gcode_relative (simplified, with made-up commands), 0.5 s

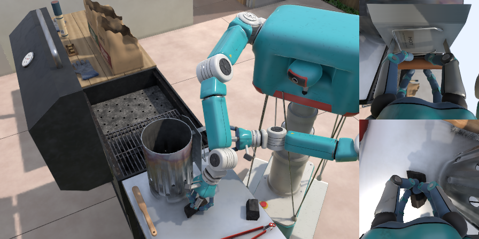R 645 -203 38, 35 -33 -88, -90 -38 -22, 18, tips 0 -9 117, -8 0 111, 0 22 119, -34 0 123. L 442 -217 158, 47 -89 0, 63 33 71, 33, tips 0 24 122, 25 0 123, 0 -22 122, -22 0 122. Camera 1213 116 1016, -63 -39 -67, -49 87 -5

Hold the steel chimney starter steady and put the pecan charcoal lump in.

T1 G91 G1 X0.0 Y0.0 Z0.0 A0.0 B0.0 C0.0 S0.0
T1 M100 (thumb) 0.0 2.4 -1.9
T1 M100 (index) -1.7 0.0 -1.9
T1 M100 (middle) 0.0 -2.8 -1.0
T1 M100 (ring) 3.6 0.0 -2.2
T2 G91 G1 X0.3 Y0.0 Z1.0 A0.0 B0.0 C0.0 S18.4
T2 M100 (index) -0.2 -1.0 0.8
T2 M100 (ring) 0.1 -1.0 0.0
